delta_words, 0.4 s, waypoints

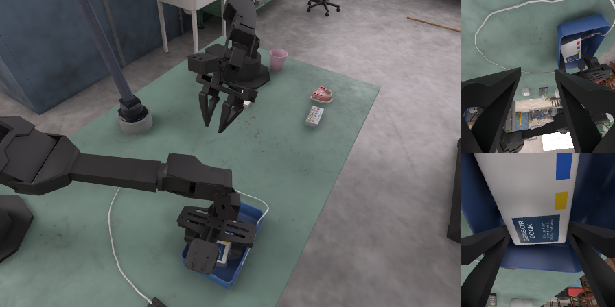R -25 575 226, -9 98 -19, 96 4 -27, 62. L -30 420 460, -29 81 -52, 75 -14 -65, 40. Camera 608, 2 75 66, 100 -2 0

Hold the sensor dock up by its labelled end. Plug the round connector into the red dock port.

R right 2 down 2 tipaway 1 close 5 L right 0 tipaway 0
